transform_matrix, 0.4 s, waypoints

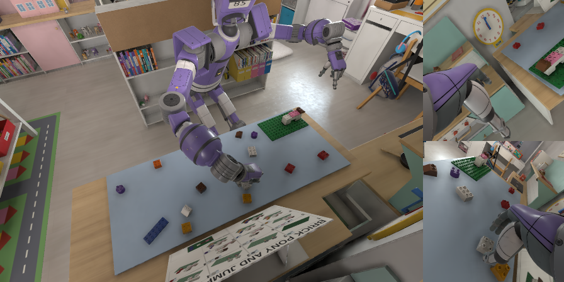R 574 -345 53, 0 0 -100, 27 96 0, 50, tips 15 14 124, 24 79 126, 7 79 125, -10 40 66. L 500 311 162, 0 0 -100, -90 43 0, 71, tips 15 12 123, 15 -104 124, 6 -44 74, -10 -41 66. Base. Camera 789 -665 753, -51 38 -77, 65 76 -5
right matrix: -0.963 0.268 -0.001 0.574 0.268 0.963 0.004 -0.345 0.002 0.003 -1.000 0.053; gripper: 0.050; thumb: 0.015 0.014 0.124; index: 0.024 0.079 0.126; middle: 0.007 0.079 0.125; ring: -0.010 0.040 0.066
left matrix: -0.434 -0.901 0.003 0.500 -0.901 0.434 0.000 0.311 -0.001 -0.003 -1.000 0.162; gripper: 0.071; thumb: 0.015 0.012 0.123; index: 0.015 -0.104 0.124; middle: 0.006 -0.044 0.074; ring: -0.010 -0.041 0.066
base: 0.000 0.000 0.000

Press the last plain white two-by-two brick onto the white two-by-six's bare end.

right matrix: -0.966 0.260 0.006 0.575 0.260 0.966 -0.001 -0.346 -0.006 0.001 -1.000 0.028; gripper: 0.034; thumb: 0.015 0.021 0.124; index: 0.024 0.069 0.126; middle: 0.007 0.070 0.125; ring: -0.010 0.041 0.066
left index: 0.015 -0.106 0.124
